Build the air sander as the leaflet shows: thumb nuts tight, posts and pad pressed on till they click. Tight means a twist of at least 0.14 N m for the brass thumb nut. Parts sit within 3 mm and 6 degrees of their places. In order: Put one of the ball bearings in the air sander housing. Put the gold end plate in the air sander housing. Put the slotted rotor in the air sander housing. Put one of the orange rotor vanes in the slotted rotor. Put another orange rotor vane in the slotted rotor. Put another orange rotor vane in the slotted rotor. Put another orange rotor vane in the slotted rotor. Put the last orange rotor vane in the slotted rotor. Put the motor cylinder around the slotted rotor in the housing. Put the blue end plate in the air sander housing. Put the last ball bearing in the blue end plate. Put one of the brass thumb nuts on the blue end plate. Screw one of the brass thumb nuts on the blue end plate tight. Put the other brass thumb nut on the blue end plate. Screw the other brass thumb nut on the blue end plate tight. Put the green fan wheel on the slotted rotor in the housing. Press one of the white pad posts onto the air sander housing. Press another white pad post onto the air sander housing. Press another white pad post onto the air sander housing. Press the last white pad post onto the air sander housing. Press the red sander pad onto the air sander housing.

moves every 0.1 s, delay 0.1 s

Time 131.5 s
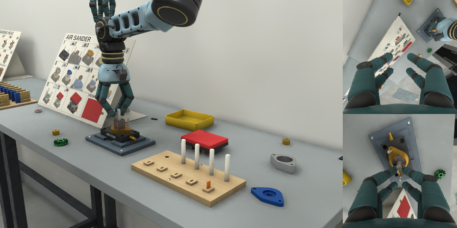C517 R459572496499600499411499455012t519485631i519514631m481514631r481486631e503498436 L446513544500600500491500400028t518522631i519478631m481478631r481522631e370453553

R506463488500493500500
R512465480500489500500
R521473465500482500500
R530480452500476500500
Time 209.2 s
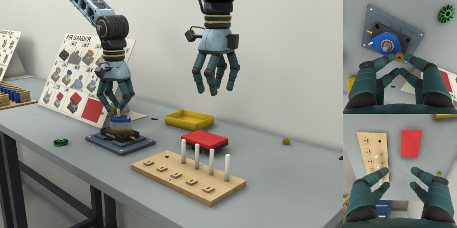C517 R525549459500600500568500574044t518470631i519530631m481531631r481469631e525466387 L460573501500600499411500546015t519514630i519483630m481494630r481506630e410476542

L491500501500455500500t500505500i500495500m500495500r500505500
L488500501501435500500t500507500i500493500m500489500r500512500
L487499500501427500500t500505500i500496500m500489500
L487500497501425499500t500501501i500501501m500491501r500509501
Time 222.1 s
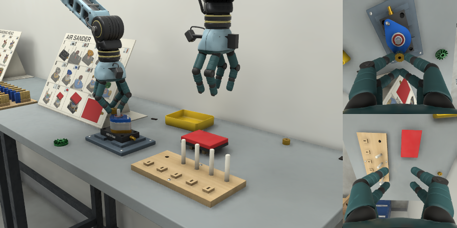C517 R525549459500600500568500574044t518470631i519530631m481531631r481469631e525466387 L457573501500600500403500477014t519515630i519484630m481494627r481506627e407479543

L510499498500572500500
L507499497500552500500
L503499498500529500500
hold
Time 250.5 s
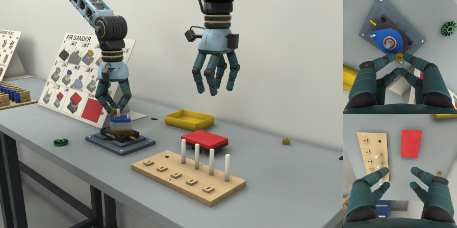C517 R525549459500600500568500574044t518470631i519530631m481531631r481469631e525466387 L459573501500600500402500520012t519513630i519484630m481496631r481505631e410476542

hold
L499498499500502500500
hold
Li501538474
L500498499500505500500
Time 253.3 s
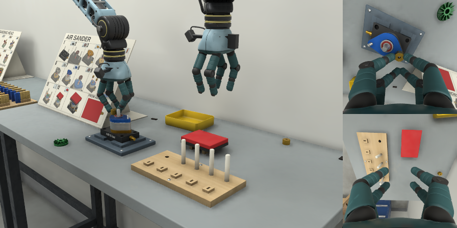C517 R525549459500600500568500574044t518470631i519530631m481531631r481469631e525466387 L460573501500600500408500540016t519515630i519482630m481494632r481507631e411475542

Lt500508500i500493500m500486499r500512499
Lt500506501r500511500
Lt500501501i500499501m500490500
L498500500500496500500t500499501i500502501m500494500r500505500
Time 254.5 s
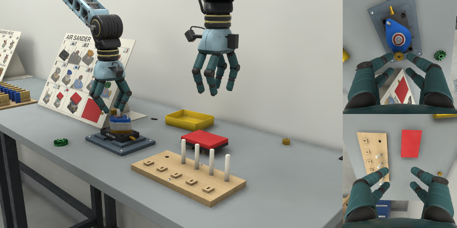C517 R525549459500600500568500574044t518470631i519530631m481531631r481469631e525466387 L455573500500600501423500436026t519521631i519479631m481479631r481521631e404481544

L494500493500450500500
hold
hold
hold
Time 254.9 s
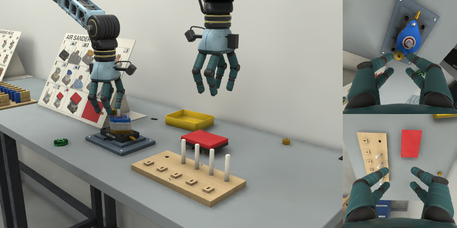C517 R525549459500600500568500574044t518470631i519530631m481531631r481469631e525466387 L454573498499600500466500406026t519521631i519479631m481479631r481521631e402485543

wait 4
L499500501
hold
hold
L499500500
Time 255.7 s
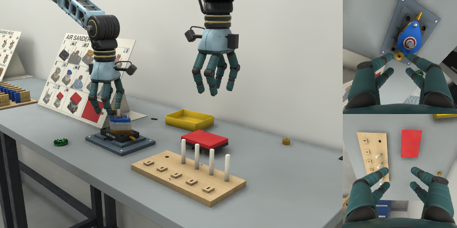C517 R525549459500600500568500574044t518470631i519530631m481531631r481469631e525466387 L454573498499600500467500406026t519521631i519479631m481479631r481521631e402485543

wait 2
L499501499
Lt500496500i500505500m500505500r500495500
hold
Lt500496500i500505500m500505500
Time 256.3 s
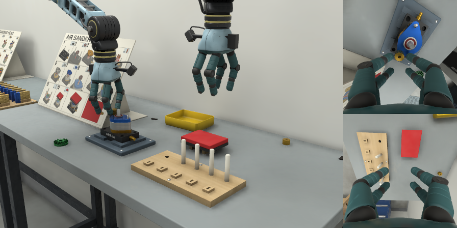C517 R525549459500600500568500574044t518470631i519530631m481531631r481469631e525466387 L454573498499600500467500406020t519518631i519482631m481482631r481518631e402485543

Lt500496500i500505500m500505500r500495500
L498500500t500496500i500500499m500505500r500495500
Lt500496500m500505500r500495500
Lt500501500i500500499m500505500r500495500
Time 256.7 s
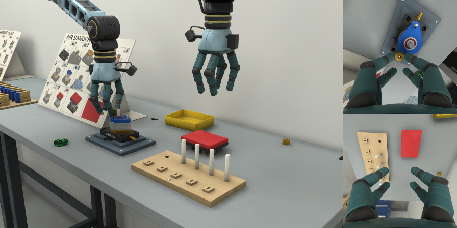C517 R525549459500600500568500574044t518470631i519530631m481531631r481469631e525466387 L454573498499600500467500406017t519515631i519482631m481487631r481513631e402485543

Lm500505500r500495500
Li500500501m500505500r500495500
Lm500505500r500495500
Lm500505500r500495500
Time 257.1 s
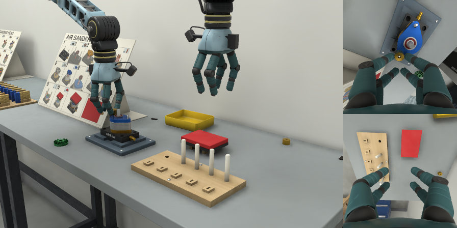C517 R525549459500600500568500574044t518470631i519530631m481531631r481469631e525466387 L454573498499600500467500406019t519517631i519481632m481492631r481508631e402485543

Lt500489496i500516494m500515493r500486493
Lt500478490i500532483m500529481r500472481
Lt500498499i500506498m500506497r500494497
Lt500489495i500521491m500521488r500480489
Lt500479489i500535479m500533476r500467476
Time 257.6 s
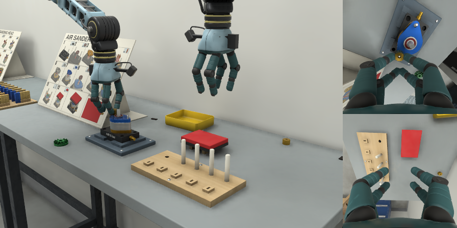C517 R525549459500600500568500574044t518470631i519530631m481531631r481469631e525466387 L454573498499600500466500406012t519513630i519485631m481495631r481505630e402485543

Lt500474485i500540473m500538468r500462469
hold
L499499499500501500500m500538469
L499499501500508500500t500475486
L500499502500517500500e505491501
L501499503500524500500
L501499503500526500500
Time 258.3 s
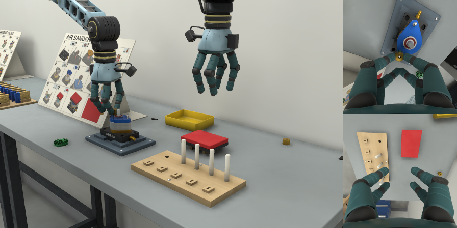C517 R525549459500600500568500574044t518470631i519530631m481531631r481469631e525466387 L454573498499600501457500410012t519513629i519485631m481495631r481505630e403483543

L501499502500520500500
L500499501
hold
hold
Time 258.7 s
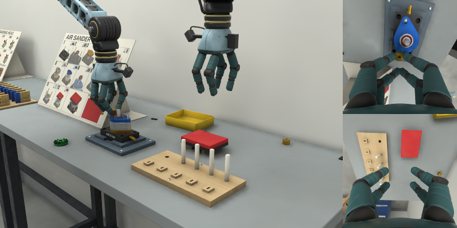C517 R525549459500600500568500574044t518470631i519530631m481531631r481469631e525466387 L454573499499600501439500421012t519513629i519485631m481495631r481505630e404482543

hold
L500498501499513500500
L502498503499524500500
L502498503499524500500
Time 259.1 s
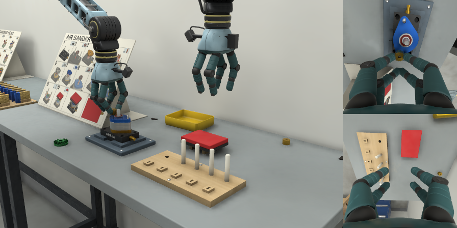C517 R525549459500600500568500574044t518470631i519530631m481531631r481469631e525466387 L455573500499600501431500427012t519513629i519485631m481495631r481505630e405481543

hold
hold
L499498500500502499500
hold
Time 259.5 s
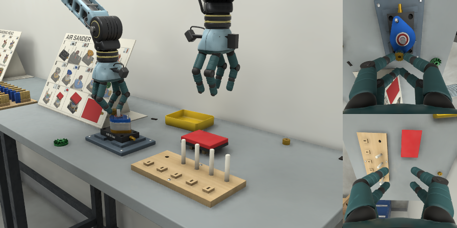C517 R525549459500600500568500574044t518470631i519530631m481531631r481469631e525466387 L455573500500600500423500437012t520513629i519485631m481495631r481505630e405480543

hold
L499498500500501500500
hold
hold
Lt499487494i501522489m500522487r500479487
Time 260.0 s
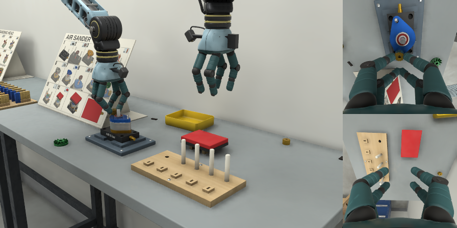C517 R525549459500600500568500574044t518470631i519530631m481531631r481469631e525466387 L455573500500600501422500437012t520513629i519485631m481495631r481505630e405480543

Lt500499500i500499500m500501500r500501500
Lt500502500i500498500m500498500r500502500
Lt500504500i500496500m500496500r500504500
Lt500507500i500494500m500488500r500512500
Lt499509501i500494500m500487500r500512500
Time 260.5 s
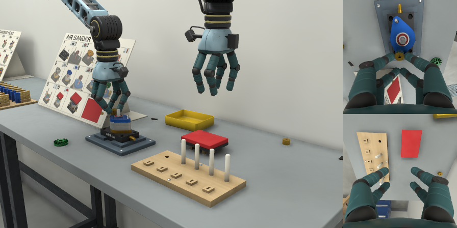C517 R525549459500600500568500574044t518470631i519530631m481531631r481469631e525466387 L455573500500600501422500437020t520517630i519481631m481492631r481508631e405480544

Lt499505501i500498500m500489500r500511500
Lt499499501
Lm500497500
Lt500498500i500501500
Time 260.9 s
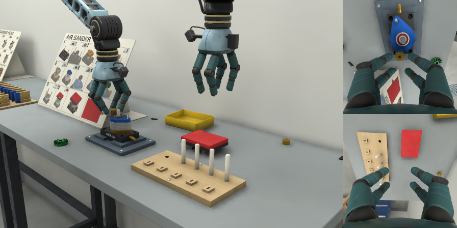C517 R525549459500600500568500574044t518470631i519530631m481531631r481469631e525466387 L455573500500600501422500437028t519522631i519478631m481480631r481520631e405480544

hold
hold
L499493499
L498484499
L498471500
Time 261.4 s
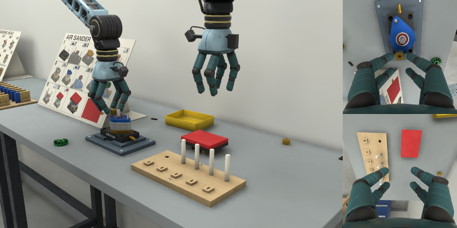C517 R525549459500600500568500574044t518470631i519530631m481531631r481469631e525466387 L455571500500600501422500437026t519521631i519479631m481479631r481521631e405479544

L498459500
L498445501
L498433502
L496424503
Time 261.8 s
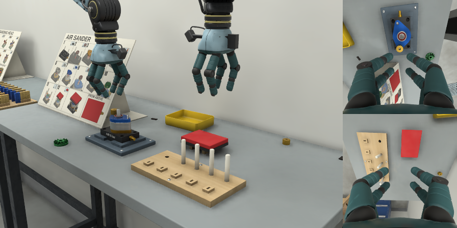C517 R525549459500600500568500574044t518470631i519530631m481531631r481469631e525466387 L455555500501600501422501437026t519521631i519479631m481479631r481521631e402471547

L495421505
L492426508
L490434512
L488447516
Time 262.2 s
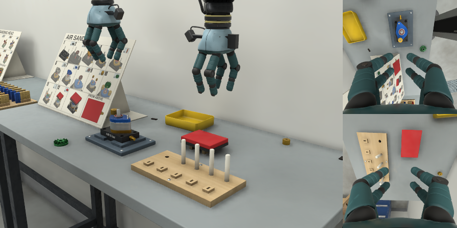C517 R525549459500600500568500574044t518470631i519530631m481531631r481469631e525466387 L453531503501600501422501437026t519521631i519479631m481479631r481521631e396459550

L486459521
L481471527
L477479534
L472483540e452493505
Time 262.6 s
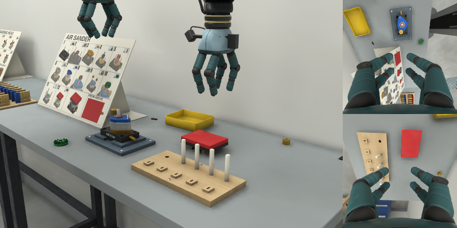C517 R525549459500600500568500574044t518470631i519530631m481531631r481469631e525466387 L448520511501600500422501437026t519521631i519479631m481479631r481521631e385454553

L471483544
L471484542
L475486537
L481490528
